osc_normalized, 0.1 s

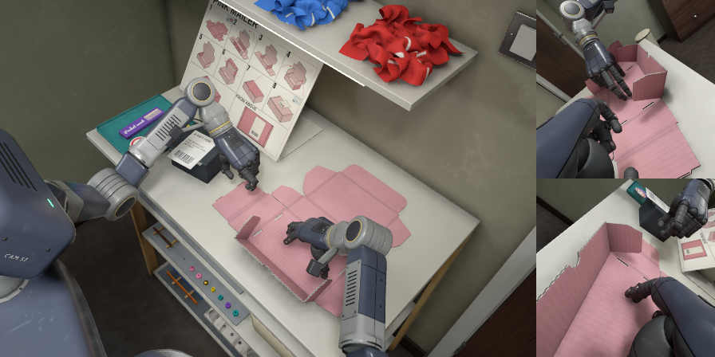R 527 -76 15, 2 2 -100, 8 100 3, 96, tips 15 -11 123, 23 106 124, 6 107 125, -10 40 66, -22 39 60. L 537 155 56, 0 -18 -98, -2 98 -18, 29, tips 16 -16 107, 16 -77 107, 6 -43 74, -10 -40 66, -21 -39 60. Base. Camera 47 -382 925, 48 44 -76, 71 -70 4

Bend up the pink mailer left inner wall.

[0.000, 0.000, 0.000, 0.000, 0.000, 0.000, -0.82, 0.000, 0.000, 0.000, 0.000, 0.000, 0.000, 0.000, 0.000, 0.000, 0.000, 0.000, 0.000, 0.000, 0.000, 0.000, 0.004, 0.023, -0.079, 0.020, -0.001, -0.001, 0.39, 0.000, 0.000, 0.000, 0.000, 0.000, 0.000, 0.000, 0.000, 0.000, 0.000, 0.000, 0.000, 0.000, 0.000, 0.000, 0.000, 0.000, 0.000]
